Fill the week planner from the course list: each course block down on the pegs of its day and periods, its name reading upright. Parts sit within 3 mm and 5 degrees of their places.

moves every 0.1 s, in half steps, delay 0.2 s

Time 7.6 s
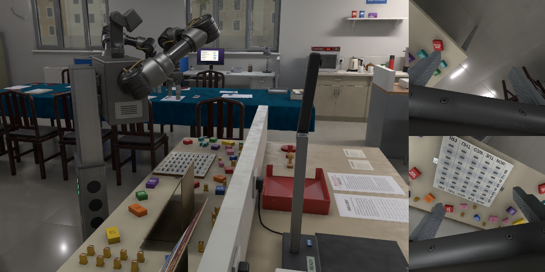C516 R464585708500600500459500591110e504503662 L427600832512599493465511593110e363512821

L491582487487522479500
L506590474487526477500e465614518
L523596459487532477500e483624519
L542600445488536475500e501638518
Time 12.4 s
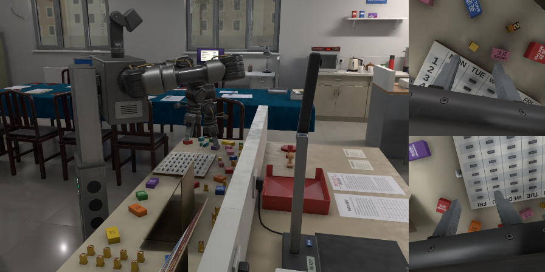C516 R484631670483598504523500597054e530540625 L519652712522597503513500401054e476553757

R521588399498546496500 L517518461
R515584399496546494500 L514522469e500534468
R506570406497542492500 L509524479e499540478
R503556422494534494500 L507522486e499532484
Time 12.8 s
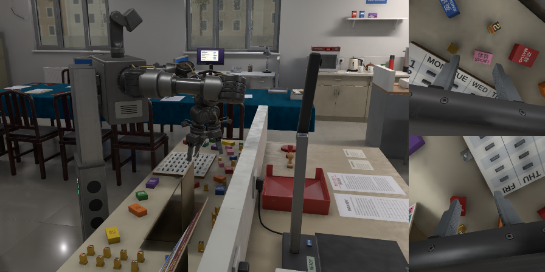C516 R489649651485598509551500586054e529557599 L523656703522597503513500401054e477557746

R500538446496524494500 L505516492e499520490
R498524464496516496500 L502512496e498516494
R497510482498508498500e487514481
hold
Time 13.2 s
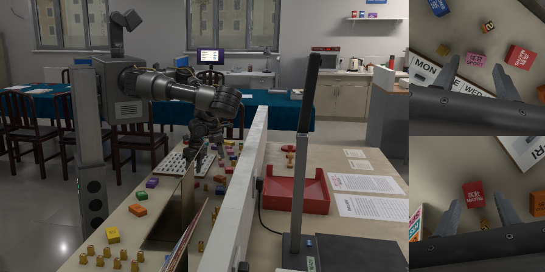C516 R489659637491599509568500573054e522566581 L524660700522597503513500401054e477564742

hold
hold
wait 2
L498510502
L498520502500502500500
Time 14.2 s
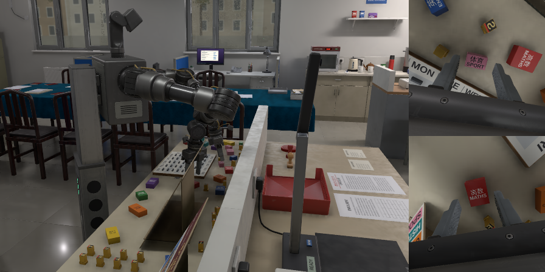C516 R489660635491599508570500571054e520568579 L524663700522597503512500401054e477568742

L500524500
L498516500
L498510500
L500504500500500500474
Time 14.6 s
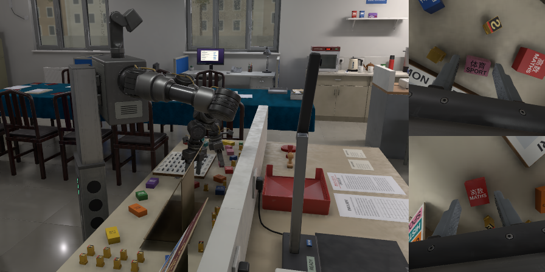C516 R489660635491599508570500571054e520568579 L524670700522597503512500401054e476574741

hold
L500500500
hold
hold
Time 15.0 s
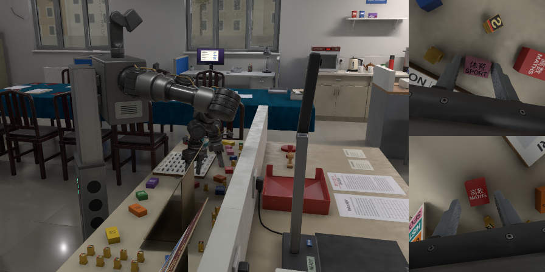C516 R489660635491599508570500571054e520568579 L524671700522597503512500401042e475575740

hold
L500498500
L500488500
L500474500
L500454500
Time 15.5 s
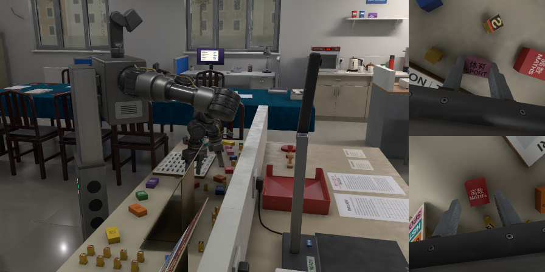C516 R489660635491599508570500571054e520568579 L524671700522597503512500401037e475575740

L494440500
L478438495500504500500
L455448489500508500500
L423468481500514502500
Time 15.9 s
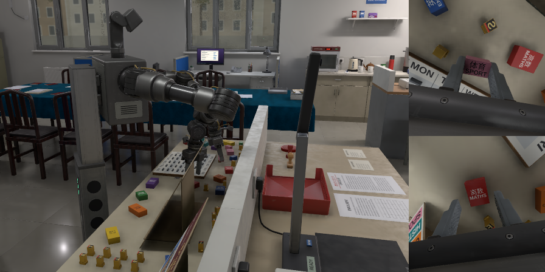C516 R489660635491599508570500571054e520568579 L524662700523597503512500401037e476569743

L399482475500520502500
L382494470500522502500
L374498468500524500500
L372502466500524500500e501504492
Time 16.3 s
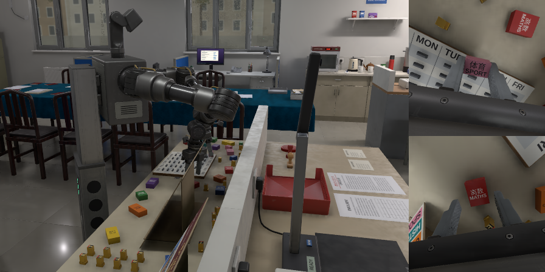C516 R489660635491599508570500571054e520568579 L508656696523597500501500400037e477565749

L378504468500524502500e504488474
L392510471500520502500e505482458
L413518478502516502500
L441520486502510502500
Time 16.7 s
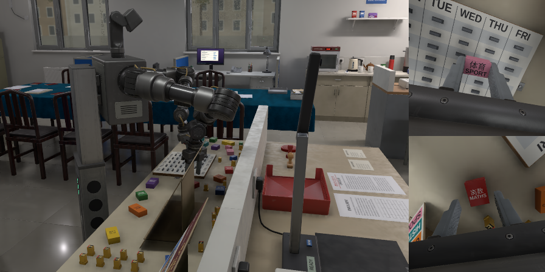C516 R489660635491599508570500571054e520568579 L484656690523597496486500401037e477564748

L464518492500506502500
L482512495
hold
hold
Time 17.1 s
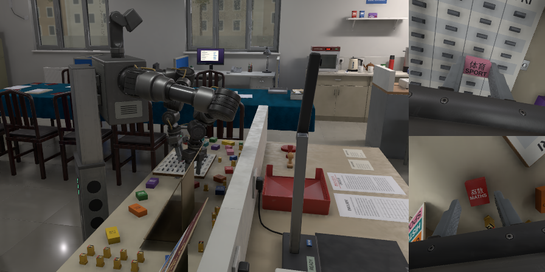C516 R489660635491599508570500571054e520568579 L473659687522597495479500402037e477565742

hold
R498510502 L500506502
R498522504 L500512504500502498500
R498534502 L500520502
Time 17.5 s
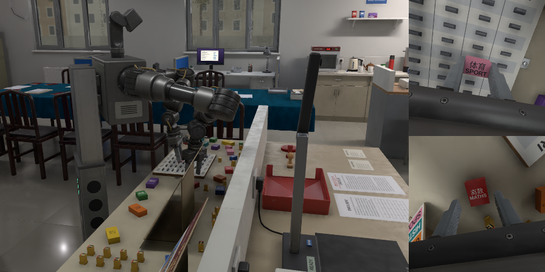C516 R489660635491599508570500571054e520568579 L473660687522598495479500402037e477566742

R500536500 L500524500
R500536500 L500526500
R500532500 L500522500
R498524500 L500518500
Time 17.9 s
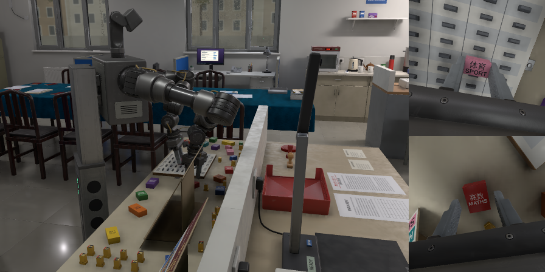C516 R489666635491599508570500571054e520572579 L473664687522597495478500402037e476569742

R500514500 L500514500
R500508500 L500512500
R500504500500500500474 L500508500500500500510
L500504500500500500509
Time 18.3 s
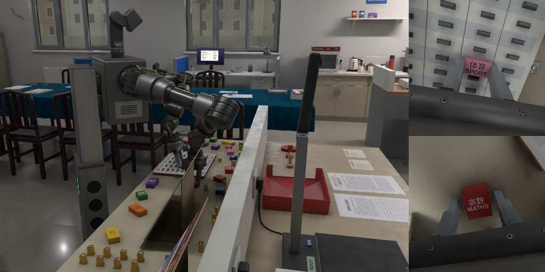C516 R489671635491599508570500571054e519576579 L473667687522597495478500402037e476572742

hold
L500502500
hold
hold
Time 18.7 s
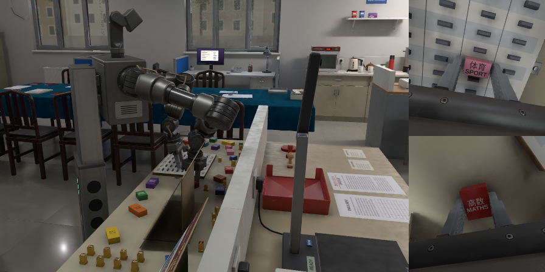C516 R489671635491599508570500572037e519576579 L473668687522597495478500402046e476573742

R500498500 L500498500
R500490500 L500490500
R500476500 L500480500
R500454502 L500464500
R500442504500502500500 L500454504500502500500
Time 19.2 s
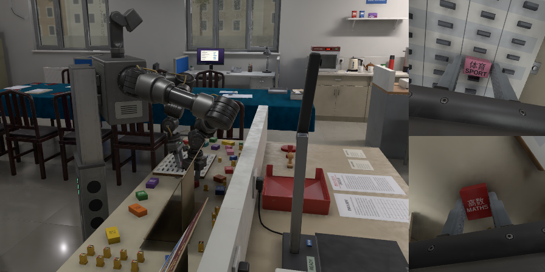C516 R489670635491599508570500571037e519576579 L473667687522597495478500402046e476573742

R501452514500514500500 L504454524502512504500
R502474528500530500500e518480531 L513466551502526506508
R505486548500552500500e526486556 L523478582503542510500
R508484565500570500500e529490576 L527486604505554514500
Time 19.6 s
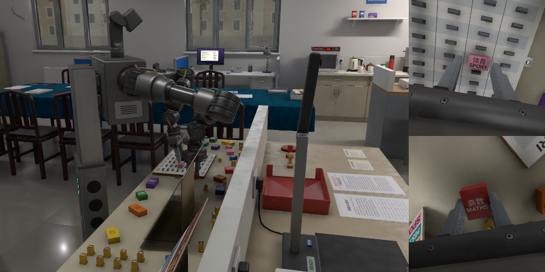C516 R489661637492599509574500567037e520570579 L473659690521598495473501404046e477566744

R507482577498582500500e536490597 L530492618507560514500
R505482580500588500500e533486608 L530496622507564514500
R503486580500592500500 L530498620509564513500
R499490578500592500500 L532500620511564511500
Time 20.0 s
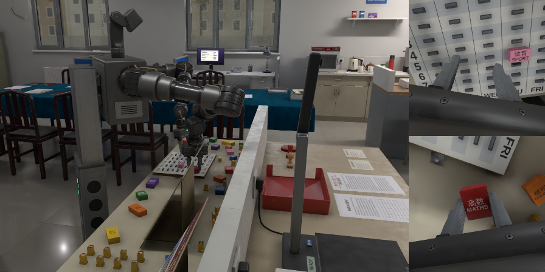C516 R490658650497599511597500525037e526568593 L479656710510599493441500419054e473560766

R497492580500594500500 L532500622513566509500
R495494582500594498500 L534500624515566509500e479462541
R491498584500594498500 L534500626516566507500e482464531
R489500579500592500500e483466643 L534498624516564505500e484470529
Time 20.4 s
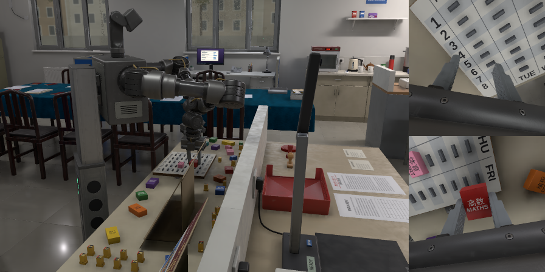C516 R490656665504599511593500464037e530565617 L486656734501600498412500453054e467554782

R487502577500594500500e473462635 L536498627516564503500e476486536
R487504575500594500500e468476618 L536500623516564501500e475506540
R485506575500594500500e463496602 L538504623518564499500e473512542
R485508575500592500500e464492592 L536508619516562497500
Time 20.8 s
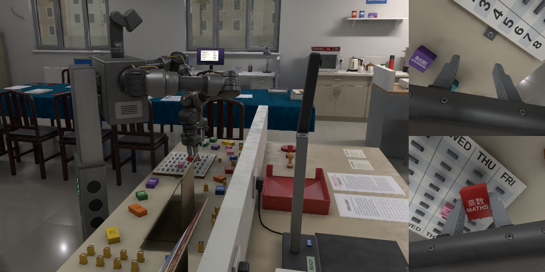C516 R488656681510599506554500416037e528560645 L493656759499600509400500494054e464549788

R486510565500580500500e465486580 L531512602514554497500
R488510553502566498500e468494562 L527514584512546497500
R492510536502548498500e477506539 L518514559508532497500
R495508522500530500500e487510521 L514512537506520496500
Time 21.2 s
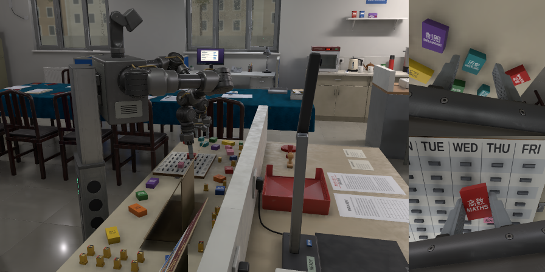C516 R486658695512599499498499400037e521558664 L500658781506598518406500533054e459550796

R497504510500514500500e493502512 L509506517
L502504504502504500500
R500500500502502500500
hold
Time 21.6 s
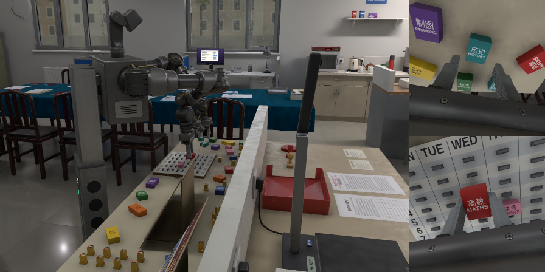C516 R485659699512599497479500402037e517559670 L502660788510597520411500545054e457551798

hold
R500506500 L500508500
R498514502 L500518500
R498522502 L500530500
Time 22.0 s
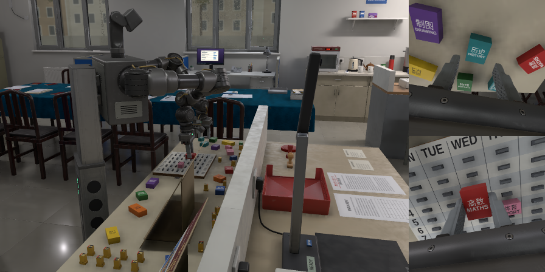C516 R485659699512599498479500402037e517559670 L502660788510597520411500545054e457551798

R500526502 L502536500
R500526500 L500536498
R500522500 L500532500
R500518500 L500524498
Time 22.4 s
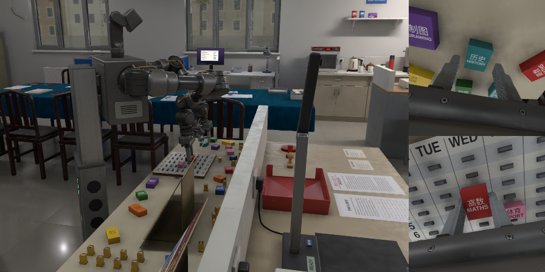C516 R485664699512599497479500402037e517562670 L502666788510597520411500545054e458555797

R498514500 L498516500
R498510500 L500508500
R500506500500500500510 L498504500500500500474
R500504500500500500509
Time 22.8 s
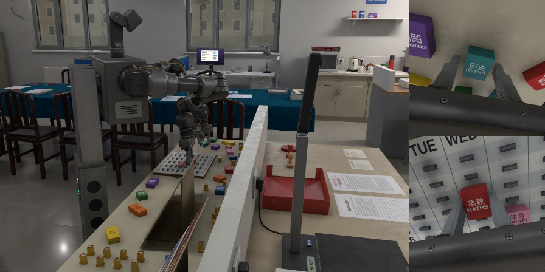C516 R485667699512599498479500402037e517566670 L502671787510597520411500545054e459559796

hold
hold
R500498500
R500490500 L500490500
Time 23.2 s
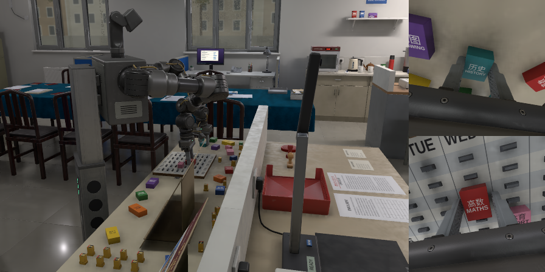C516 R485668699512599497479500402046e516566670 L502671787510597520411500545037e459559796

R500480500 L500476500
R500464500 L500454500
R502452494500498502500 L500440496500496500500
R512452473500484502500 L496438474500480500500
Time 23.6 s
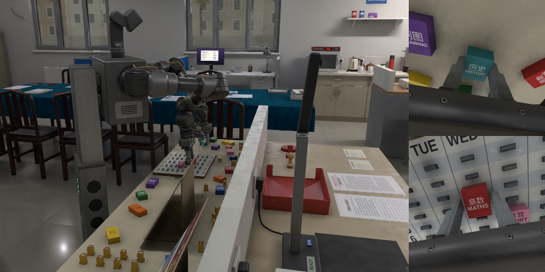C516 R485666699512599498479500402046e517565670 L502668788510597520411500545037e458558796

R526462444500466502508 L489450447500462500500
R540476410500448504500e550468403 L484466415500442500500
R552486387500434506500e555474369 L481480393500426500500e540516446
R554494377500428506500 L478492384500420502500
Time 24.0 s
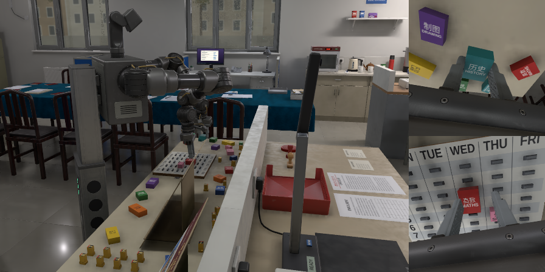C516 R488657693511599499494500400050e520558664 L501657781507597521404500529037e459550796

R554498375498426506500 L476498384500418502500
R554500375498426504500 L474500382500416500500e543508419
R554500375498426504500 L476500382500416500500e542488411
R554500373496426504500e489512307 L476498382500418500500e536488416
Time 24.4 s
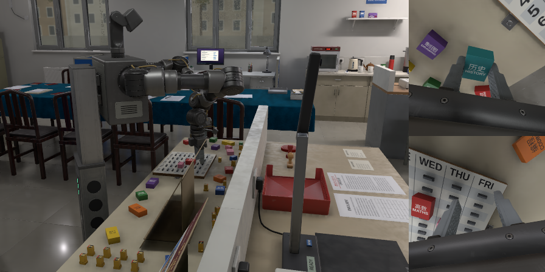C516 R498656669506600503541500409054e530554635 L496656759494598521403500476037e466554784

R556500373496426504500 L476500380500418500500e529500426
R557502371494424504500 L476502380500416500500e522512433
R554502377496426502500e446502350 L479504386500418500500e518524441
R547510393496434502500e444516374 L480510401500428500500
